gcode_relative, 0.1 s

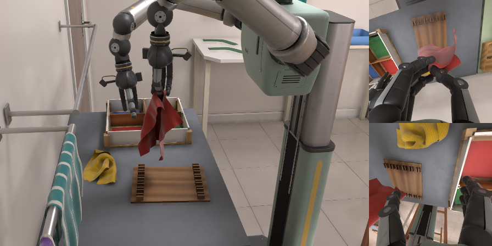R 532 -122 200, -15 21 -97, 5 -97 -22, 126, tips 0 -74 145, 23 72 147, 0 72 147, -23 72 147. L 443 62 347, -1 1 -100, 32 95 1, 0, tips 0 9 144, 23 1 145, 0 -9 147, -23 2 145. Base. Camera 549 1211 800, -14 -89 -44, -99 15 3

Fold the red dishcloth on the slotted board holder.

T1 G91 G1 X-0.9 Y1.7 Z1.2 A0.6 B0.3 C-0.9 S111.1
T1 M100 (thumb) 0.0 3.3 0.1
T1 M100 (index) 0.0 -3.1 -0.5
T1 M100 (middle) 0.0 -3.9 0.0
T1 M100 (ring) 0.0 -3.3 0.1
T2 G91 G1 X0.4 Y1.0 Z0.0 A0.0 B0.0 C0.5 S0.0
